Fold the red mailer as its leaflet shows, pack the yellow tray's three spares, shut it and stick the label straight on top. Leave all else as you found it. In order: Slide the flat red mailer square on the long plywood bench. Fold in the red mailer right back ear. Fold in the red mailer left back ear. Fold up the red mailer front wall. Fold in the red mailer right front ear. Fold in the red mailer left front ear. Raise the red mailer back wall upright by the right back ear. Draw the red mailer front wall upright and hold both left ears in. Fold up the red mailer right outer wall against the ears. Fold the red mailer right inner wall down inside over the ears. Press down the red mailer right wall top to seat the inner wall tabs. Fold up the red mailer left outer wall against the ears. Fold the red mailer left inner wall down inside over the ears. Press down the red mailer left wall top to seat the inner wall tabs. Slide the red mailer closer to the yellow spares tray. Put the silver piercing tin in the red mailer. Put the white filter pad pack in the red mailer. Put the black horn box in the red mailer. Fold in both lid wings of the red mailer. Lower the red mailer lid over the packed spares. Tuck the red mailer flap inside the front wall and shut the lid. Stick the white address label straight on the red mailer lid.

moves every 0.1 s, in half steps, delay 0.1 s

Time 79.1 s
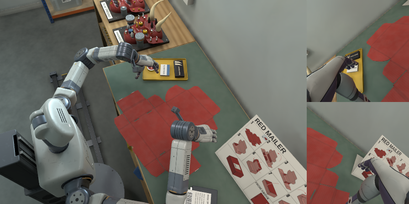C558 R550751358500600500593500537096t515488623i521606624m504606625r487607622l472604602e514743277 L492763459500600500407500463096t515512623i521394624m504394625r487393622l472396602e407759482

hold
R500498500 L500498500
R500494500e500492500 L500492500e500492500
R500486500e500484500 L500484500e500484500
R500478500e500476500 L500476500e500476500
R500470500e500470500 L500470500e500470500
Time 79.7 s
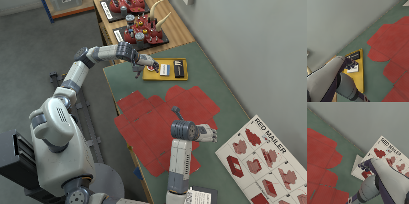C558 R550749358500600500593500537096t515488623i521606624m504606625r487607622l472604602e514740277 L492761459500600500407500463096t515512623i521394624m504394625r487393622l472396602e407756482

R500462500e500464500 L500464500e500464500
R500456500e500458500 L500458500e500458500
R500450500e499452502 L500450500e503454499
R498452499e501456503 L500452500e503458499
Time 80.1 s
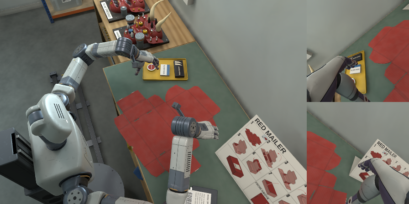C558 R550740358500600500593500537096t515488623i521606624m504606625r487607622l472604602e514731278 L492752459500600500407500463096t515512623i521394624m504394625r487393622l472396602e407748482

R500452500e501456503 L500452500e503456499
R500452500e500454500 L500454500e500454500
R500456500e500454500 L500456500e500454500
R500456500e500456500 L500456500e500456500
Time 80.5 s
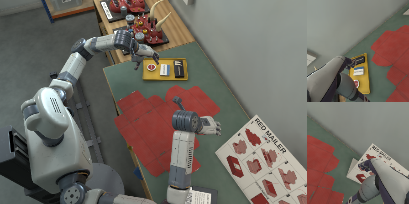C558 R550730358500600500593500537096t515488623i521606624m504606625r487607622l472604602e514722278 L492742459500600500407500463096t515512623i521394624m504394625r487393622l472396602e407738482

R500458500e500456500 L500456500e500456500
R500456500e500456500 L500456500e500456500
R500458500e500456500 L500458500e498458499
R500454500e500454500 L500456500e498456499
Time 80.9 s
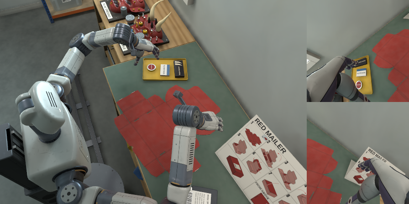C558 R550721358500600500593500537096t515488623i521606624m504606625r487607622l472604602e514713278 L492733459500600500407500463096t515512623i521394624m504394625r487393622l472396602e408729482

R500454500e500454500 L500454500e500452500
R500456500e500456500 L500456500e500454500
R500456500e500456500 L500456500e500456500
R500456500e500456500 L500456500e500456500
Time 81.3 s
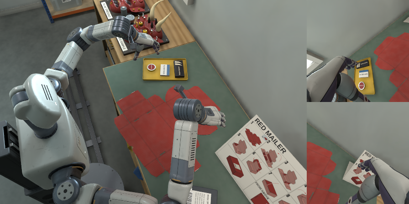C558 R550712358500600500593500537096t515488623i521606624m504606625r487607622l472604602e514704278 L492724459500600500407500463096t515512623i521394624m504394625r487393622l472396602e407720482

R500458500e500456500 L500456500e500456500
R500456500e500456500 L500456500e500458500
R500452500e500454500 L500454500e500456500
R500454500e500454500 L500456500e498454499
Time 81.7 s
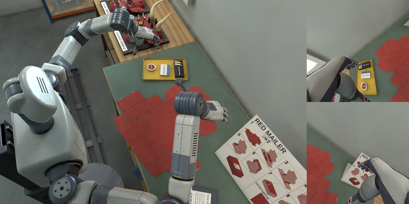C558 R550703358500600500593500537096t515488623i521606624m504606625r487607622l472604602e514694278 L492715459500600500407500463096t515512623i521394624m504394625r487393622l472396602e408711482

R500456500e500454500 L500456500e497454501
R500456500e500454500 L500454500e500454500
R500452500e500454500 L500452500e500454500
R500454500e500454500 L500454500e500454500
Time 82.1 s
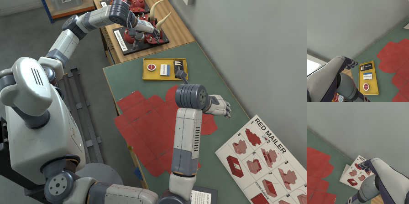C558 R550693358500600500593500537096t515488623i521606624m504606625r487607622l472604602e514685278 L492705459500600500407500463096t515512623i521394624m504394625r487393622l472396602e408701482

R500456500e500456500 L500456500e500454500
R500458500e500456500 L500456500e500456500
R500454500e500454500 L500454500e500456500
R500454500e500454500 L500454500e500454500
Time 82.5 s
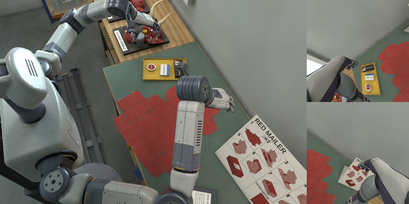C558 R550684358500600500593500537096t515488623i521606624m504606625r487607622l472604602e514675278 L492696459500600500407500463096t515512623i521394624m504394625r487393622l472396602e408692482

R500454500e500454500 L500456500e497454501
R500456500e500456500 L500456500e498456499
R500454500e500454500 L500454500e500454500
R500454500e500454500 L500454500e500454500
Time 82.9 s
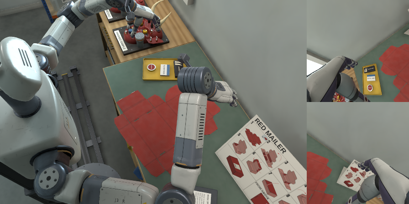C558 R550674358500600500593500537096t515488623i521606624m504606625r487607622l472604602e514666278 L492686459500600500407500463096t515512623i521394624m504394625r487393622l472396602e407682482

R500456500e500456500 L500456500e497454501
R500462500e501458498 L500462500e497458501
R500470500e499464497 L500470500e494464499
R500480500e499474497 L500478500e496474500
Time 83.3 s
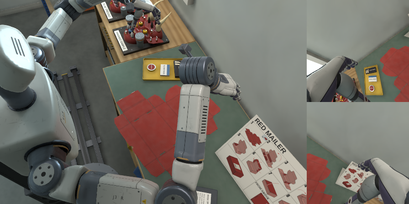C558 R550666358500600500593500537096t515488623i521606624m504606625r487607622l472604602e514657277 L492678459500600500407500463096t515512623i521394624m504394625r487393622l472396602e407673482

R500488500 L500486500e497484501
L500492500
hold
R500498500
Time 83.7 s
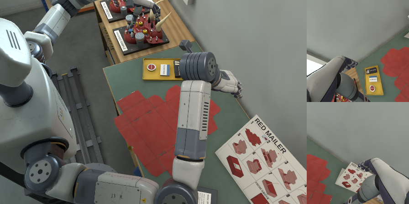C558 R550664358500600500593500537096t515488623i521606624m504606625r487607622l472604602e514656277 L492676459500600500407500463096t515512623i521394624m504394625r487393622l472396602e406671482

hold
hold
hold
E496505
E485519
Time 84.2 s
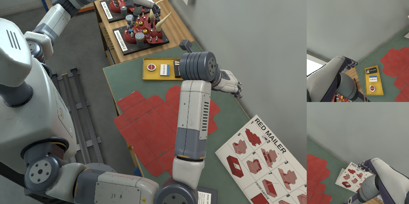C558 R550663358500600500593500537096t515488623i521606624m504606625r487607622l472604602e514655277 L492675459500600500407500463096t515512623i521394624m504394625r487393622l472396602e407671482

E474534
E473535
hold
hold
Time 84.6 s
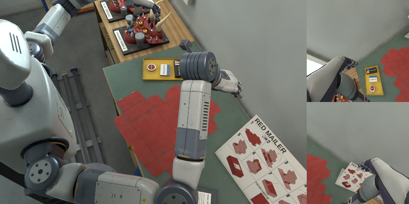C558 R550663358500600500593500537096t515488623i521606624m504606625r487607622l472604602e514655277 L492675459500600500407500463096t515512623i521394624m504394625r487393622l472396602e407671482

hold
hold
hold
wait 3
R498504506503500503500
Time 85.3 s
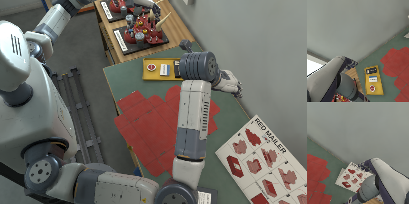C558 R550663358500600500593500537096t515488623i521606624m504606625r487607622l472604602e514655277 L492675459500600500407500463096t515512623i521394624m504394625r487393622l472396602e407671482

R492510514508500507500
R488516525514500512500
R480522533522498520500
R472526543529498529500e503528499
